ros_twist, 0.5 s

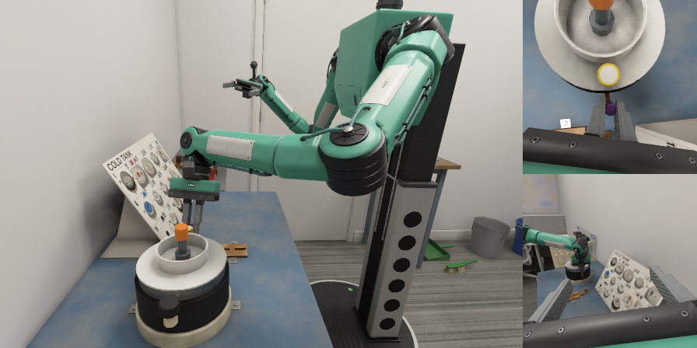R 513 -224 432, 44 89 -8, 88 -42 21, 110. L 598 355 126, 7 35 -93, 98 -20 0, 13. Base. Camera 466 941 471, -5 -95 -32, -100 4 4

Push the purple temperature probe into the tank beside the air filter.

right_twist: {linear: {x: 0.001, y: 0.002, z: 0.000}, angular: {x: 0.00, y: 0.00, z: 0.00}}
right_gripper: {position: 0.110}
left_twist: {linear: {x: 0.001, y: 0.002, z: 0.024}, angular: {x: 0.00, y: 0.00, z: 0.00}}
left_gripper: {position: 0.000}
cmd_vel: {linear: {x: 0.000, y: 0.000}, angular: {z: 0.000}}
